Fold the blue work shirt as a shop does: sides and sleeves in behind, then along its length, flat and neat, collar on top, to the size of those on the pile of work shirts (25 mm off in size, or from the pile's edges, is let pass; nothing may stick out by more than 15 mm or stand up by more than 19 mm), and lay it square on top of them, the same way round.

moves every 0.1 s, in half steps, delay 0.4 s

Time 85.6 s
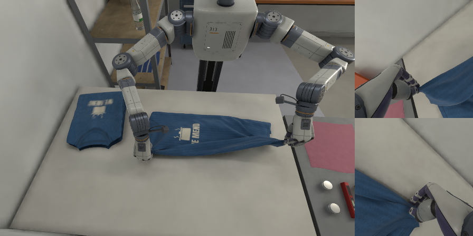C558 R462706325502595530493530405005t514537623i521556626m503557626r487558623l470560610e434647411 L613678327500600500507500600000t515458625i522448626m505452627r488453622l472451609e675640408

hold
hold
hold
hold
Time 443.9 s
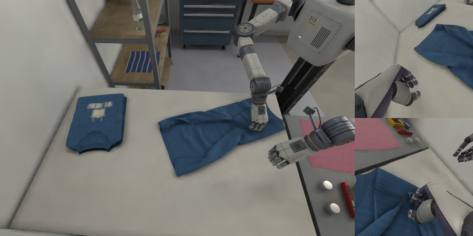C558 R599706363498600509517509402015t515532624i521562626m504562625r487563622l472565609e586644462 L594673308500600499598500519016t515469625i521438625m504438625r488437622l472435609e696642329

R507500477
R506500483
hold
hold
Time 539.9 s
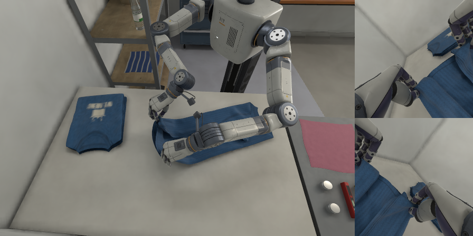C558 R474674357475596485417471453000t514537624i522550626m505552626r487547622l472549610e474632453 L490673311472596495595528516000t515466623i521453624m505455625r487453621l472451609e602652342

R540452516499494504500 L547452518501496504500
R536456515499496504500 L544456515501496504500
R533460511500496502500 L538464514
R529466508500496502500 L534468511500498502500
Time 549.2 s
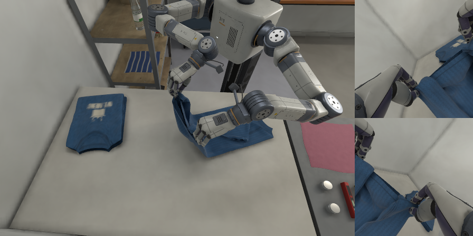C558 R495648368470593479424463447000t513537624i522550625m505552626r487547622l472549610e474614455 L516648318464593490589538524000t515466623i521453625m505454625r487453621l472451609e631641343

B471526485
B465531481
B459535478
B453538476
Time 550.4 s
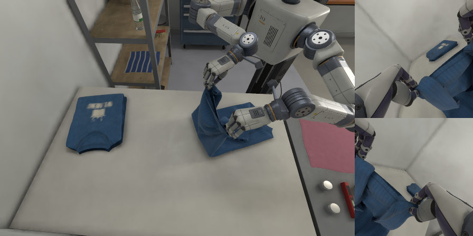C558 R536648380466593484417462460000t513537624i522550625m505552626r487547622l472549610e530614469 L549647327463593496592538509000t515466623i521453625m505454625r487453621l472451609e666641333

B476514489
B485508492
B494503497
hold
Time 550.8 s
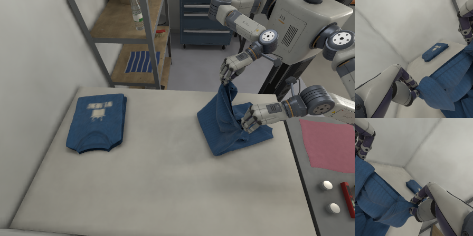C558 R551647385465592485415462464000t513537624i522550625m505552626r487547622l472549610e547614474 L562647332462593498592538504000t515466623i521453625m505454625r487453621l472451609e677641331

hold
hold
hold
hold
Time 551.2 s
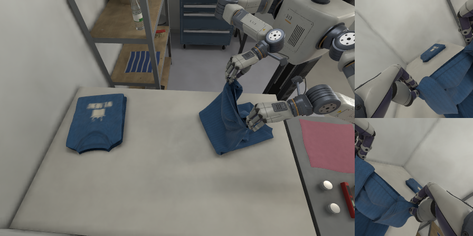C558 R555648386465593486414462466000t513537624i522550625m505552626r487547622l472549610e555614476 L565647333462593499593538503000t515466623i521453625m505454625r487453621l472451609e682641330

hold
hold
hold
hold
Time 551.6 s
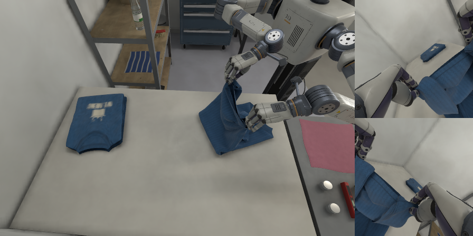C558 R555648386465593486414462466000t513537624i522550625m505552626r487547622l472549610e555614476 L565648333462593499593538503000t515466623i521453625m505454625r487453621l472451609e682641330

hold
hold
hold
hold
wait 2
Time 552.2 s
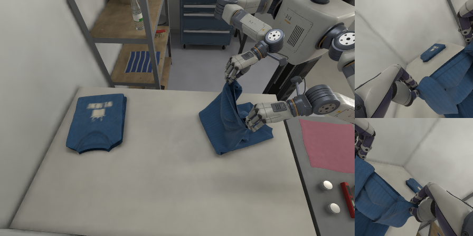C558 R555648386465593486414462466000t513537624i522550625m505552626r487547622l472549610e555614476 L565647333462593499593538503000t515465623i521452625m505454625r487453621l472451609e682641330

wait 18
R498500502 L498500502
R496500501 L496500501 B499501500
R491500502 L491500502 B497502501
R489500502 L487500502 B495503501
R487498503 L485498501 B494503501
R481498504 L483500503 B493504501
R476500505 L478500506 B492505502
R475502503500502500500 L475500503500502500500 B490505502
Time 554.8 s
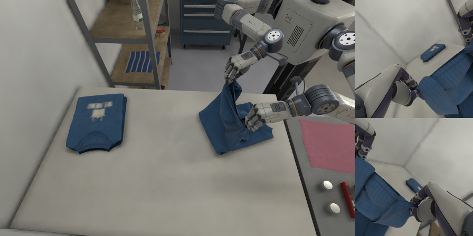C558 R555648386465593486414462466000t513537624i522550625m505552626r487547622l472549610e556614476 L564648333463593499593537503000t515465623i521452625m505454625r487453621l472451609e682642330

R474500505 L471500504 B489506502
R474498507 L470498506 B488507502
R470500506 L468500506 B487507502
R468500506 L466500507 B487507502
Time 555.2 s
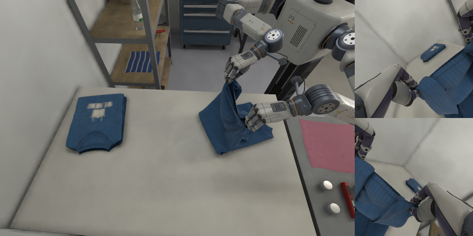C558 R555648386465593486414462465000t513537624i522550625m505552626r487547622l472549610e559614478 L564648333463593499593537503000t515465623i521452625m505454625r487453621l472451609e681643330

R464500507500502500500 L464500507 B487508502
R464500507 L462500507500502500500 B486508502
R464500505e495494513 L462500505 B486508503
R466498507 L463498509 B486508503
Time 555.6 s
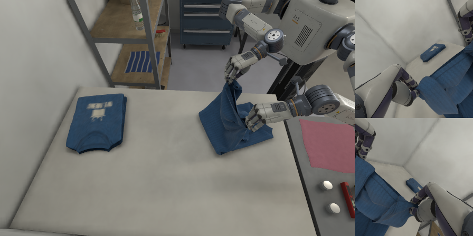C558 R555648386465593486414462466000t513537624i522550625m505552626r487547622l472549610e564615480 L565647333463593499593537503000t515465623i521452625m505454625r487453621l472451609e680645330

R466498507 L464498507 B486508502
R465500509500502500500 L462500509 B486508502
R464500507 L464502507 B486508503
R466500507 L466500507500502502500 B487508503
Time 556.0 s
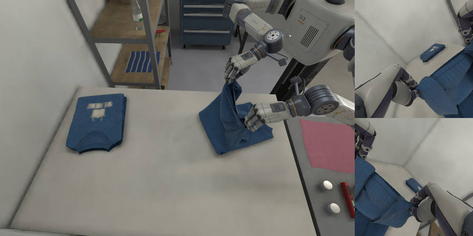C558 R555648386465593486414462466000t513537624i522550625m505552626r487547622l472549610e568615481 L564648333463593499593537502000t515465623i521452625m505454625r487453621l472451609e680646331

R470500506 L469498504 B488507502
R472500507 L471500504 B489506502
R470500508498502500500 L470500508 B489506502
R474500507 L472500507 B490506502
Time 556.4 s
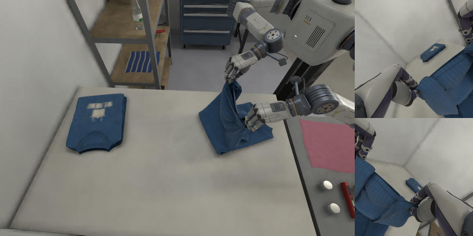C558 R555648386465593486414463466000t513537624i522550625m505552626r487547622l472549610e573615483 L564648333463593499593537503000t515465623i521452625m505454625r487453621l472451609e680646332

R481498502 L479500504 B491505501
R483498503 L481500502 B492504501
R485500505 L483500503498502500500 B494504501
R487500503 L487498503 B496503501
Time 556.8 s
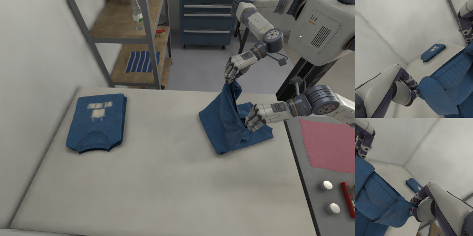C558 R555648386465593486414463466000t513537624i522550625m505552626r487547622l472549610e578616484 L564648333462592499592538503000t515465623i521452625m505454625r487453621l472451609e680646334

R490500500 L489500502 B497502501
R494500501
hold
L500500500
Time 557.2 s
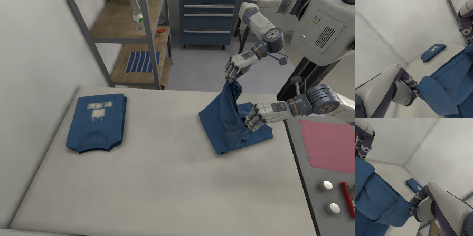C558 R555648386465593486414462466000t513537624i522550625m505552626r487547622l472549610e582617485 L565647333462593499592538502000t515465623i521452625m505454625r487453621l472451609e680646335

hold
hold
hold
hold
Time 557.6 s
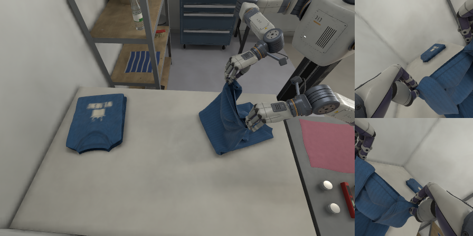C558 R555648386465593486414462466000t513537624i522550625m505552626r487547622l472549610e582617485 L564647333462593499592538502000t515465623i521452625m505454625r487453621l472451609e680645336

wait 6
R505506503 L507506504
R511514504500498502500 L515512505500498502500
R517518506 L520518504
R519518506500498502500 L519518506
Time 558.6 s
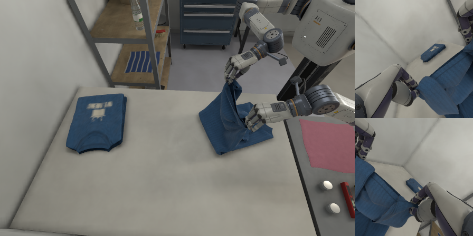C558 R555648386465593486414462466000t513537624i522550625m505552626r487547622l472549610e582617485 L564647333462593499592538502000t515465623i521452625m505454625r487453621l472451609e680645336

R519522506 L523522509500498502500
R521526508500498502500 L525524509
R525530509 L529528510502498502500
R527534509500498502500 L533532511502496502500
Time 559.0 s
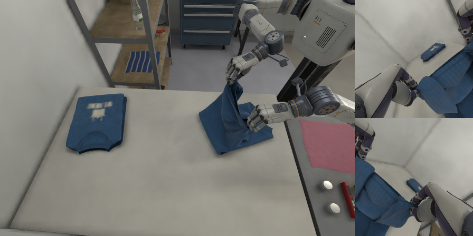C558 R558651387464592485415461465000t513537624i522550625m505552626r487547622l472549610e582619486 L568651334461592498592539503000t515465623i521452625m505454625r487453621l472451609e685648334

R529538510499496504500 L536538511502496502500
R532540513497496504500e496518509 L538540512499496504500
R534544513497496504500e497518505 L540542514499496504500
R536546513499496504500e500520502 L542546515501496504500e529512500
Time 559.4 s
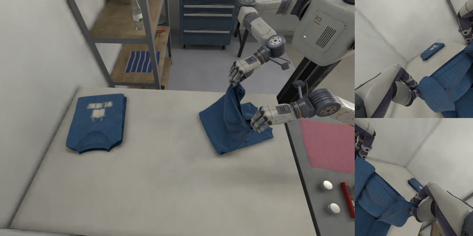C558 R562657389463592484416460464000t513537624i522550625m505552626r487547622l472549610e581621487 L573656336460591498591540505000t515465623i521452625m505454625r487453621l472451609e690651333

R536550513499496504500e502526500 L542550515
R534550511499496504500e500526502 L544550513499498504500
R534550511497498504500e503532496 L544550515499496506500
R534548511497498505500e503530496 L540548514501496506500
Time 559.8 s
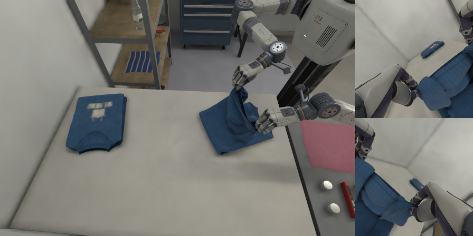C558 R569666391461590481418457462000t513537624i522550625m505552626r487547622l472549610e581625488 L582665339457590496590543508000t515465623i521452625m505454625r487453621l472451609e701655332

R532546513497496505500e506526493 L536548511501498506500t505465482
R530548512499498504500 L534550511499498504500
R527542508499498504500 L531542510499498504500
R523542507499498504500 L529542510499498504500
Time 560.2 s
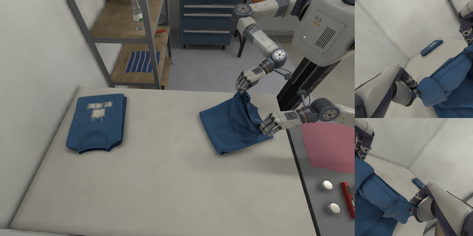C558 R578677394458588479421453461000t513537624i522550625m505552626r487547622l472549610e581633488 L592676342453588495588547510000t515465623i521452625m505454625r487453621l472451609e716659333

R519534508 L523536507499498504500
R517532508498500502500 L521532508499498504500
R515528505497500504500e506514491 L517528506
R513524505 L515526505500500502500
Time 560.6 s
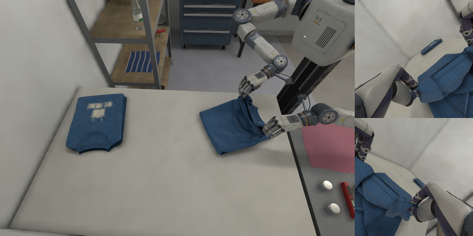C558 R584687396455586477423450460000t513537624i522550625m505552626r487547622l472549610e582639487 L599686344450587493586550511000t515465623i521452625m505454625r487453621l472451609e725662335

R512522502500498502500 L514524503
R512520502 L511522504500500502500
R505512503
hold
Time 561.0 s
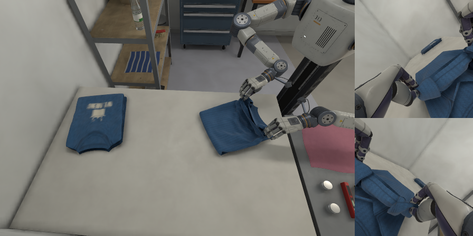C558 R587693397454585476424448461000t513537624i522550625m505552626r487547622l472549610e583643486 L602692345448585493585552512000t515465623i521452625m505454625r487453621l472451609e729665337

L500500500
hold
hold
hold
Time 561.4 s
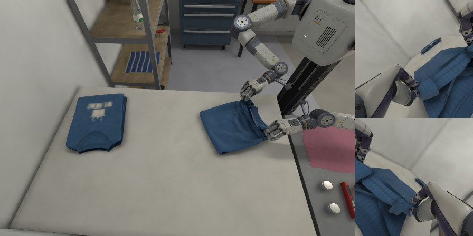C558 R588696398454585475425447460000t513537624i522550625m505552626r487547622l472549610e584645486 L604695346448585493584553512000t515465623i521452625m505454625r487453621l472451609e731667339

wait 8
R504502501 L504504501
R508506502 L506508501
R512512502500500502500 L509510504
R513514505 L513514505
R515516505 L517516506
R517516506 L519518506
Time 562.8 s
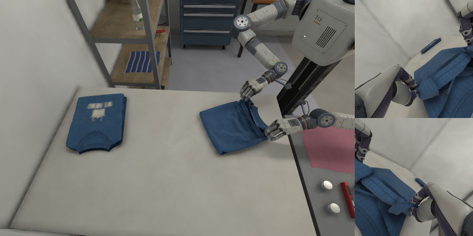C558 R588696398454585475425447460000t513537624i522550625m505552626r487547622l472549610e584645486 L604696346448585492584553512000t515465623i521452625m505454625r487453621l472451609e732667339

R517516506 L517516506
R515516505 L513514505
R513512505e504504493 L511512504502500500500
R510508502 L509510504
